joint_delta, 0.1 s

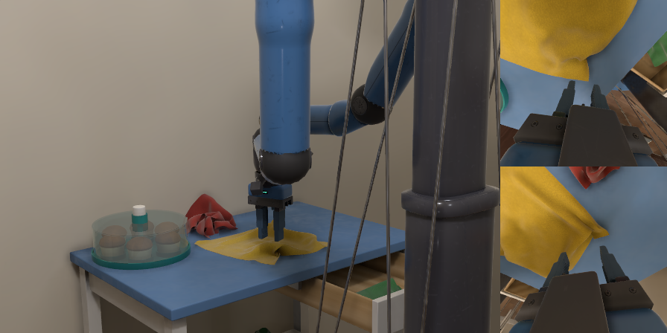R joints -11 27 59 0 -86 -44, 576 -118 905, -2 -1 -100, 82 -57 -1, 60. L joints -30 -2 95 0 -93 -36, 380 41 892, 0 0 -100, -92 -40 0, 33. Torso joints 835. Base. Camera -984 1012 1401, 81 -55 -20, -56 -83 -3

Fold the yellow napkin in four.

R499534444501527571500 L500500504500496500500
